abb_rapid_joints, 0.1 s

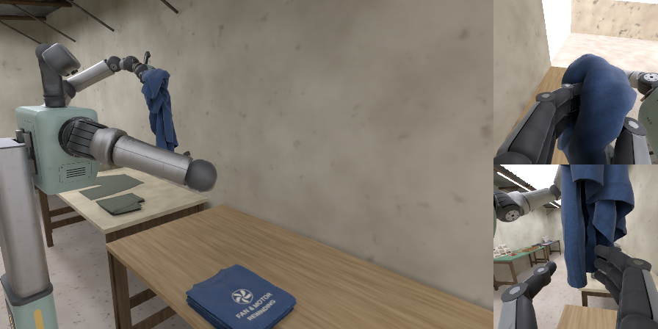R joints 65 54 -94 105 8 52 158, 458 -15 460, -17 97 15, 98 18 0, 59, tips 0 -40 145, 23 37 147, 0 37 147, -23 37 147. L joints 131 57 -96 101 -25 54 -163, 495 72 830, 4 -94 -35, -100 -4 0, 11, tips 0 31 144, 23 5 144, 0 2 145, -23 6 143. Torso joints 927. Base. Camera -274 -1211 804, 71 67 -24, 69 -73 1
T_ROB_R: MoveAbsJ [64.9,54.3,-94.0,105.1,7.9,51.9,157.8], vmax, fine, tool0;
T_ROB_R: g_MoveTo 59.2;
T_ROB_R: Set_thumb [0.0,-39.9,145.1];
T_ROB_R: Set_index [23.0,37.0,146.5];
T_ROB_R: Set_middle [0.0,37.0,146.5];
T_ROB_R: Set_ring [-23.0,37.0,146.5];
T_ROB_L: MoveAbsJ [131.2,56.8,-95.6,100.7,-25.2,54.0,-163.2], vmax, fine, tool0;
T_ROB_L: g_MoveTo 11.4;
T_ROB_L: Set_thumb [0.0,31.4,144.0];
T_ROB_L: Set_index [23.0,4.8,144.2];
T_ROB_L: Set_middle [0.0,2.4,145.2];
T_ROB_L: Set_ring [-23.0,6.2,142.8];
Set_torso [927.3];
Set_base [0.0,0.0,0.0];

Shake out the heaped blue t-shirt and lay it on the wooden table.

T_ROB_R: g_MoveTo 50.0;
T_ROB_R: Set_thumb [0.0,-34.9,145.1];
T_ROB_R: Set_index [23.0,32.0,146.5];
T_ROB_R: Set_middle [0.0,32.0,146.5];
T_ROB_R: Set_ring [-23.0,32.0,146.5];
T_ROB_L: MoveAbsJ [131.1,56.7,-95.6,100.6,-25.1,54.2,-163.2], vmax, fine, tool0;
T_ROB_L: g_MoveTo 0.0;
T_ROB_L: Set_thumb [0.0,0.8,132.5];
T_ROB_L: Set_index [23.0,16.9,136.7];
T_ROB_L: Set_middle [0.0,17.0,137.2];
T_ROB_L: Set_ring [-23.0,16.1,137.0];
